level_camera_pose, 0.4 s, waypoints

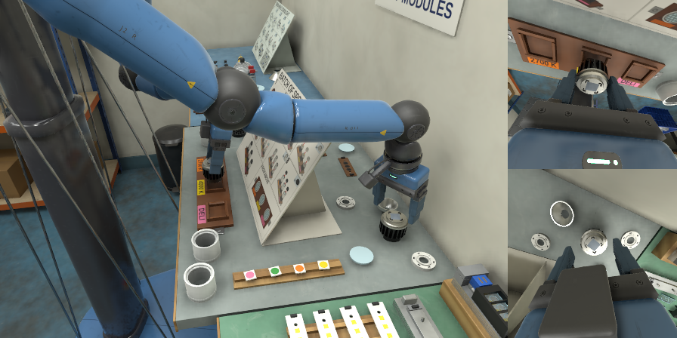R 291 521 612, 12 99 11, 64 0 -77, 74. L -128 520 815, -24 97 -6, 22 0 -98, 57. Base. Camera 605, -2 56 83, 100 4 0
R573630403512599511564500423074 L468630454476597494522500402057 B500500500

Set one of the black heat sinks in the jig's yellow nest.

L468635454476597494523500403051
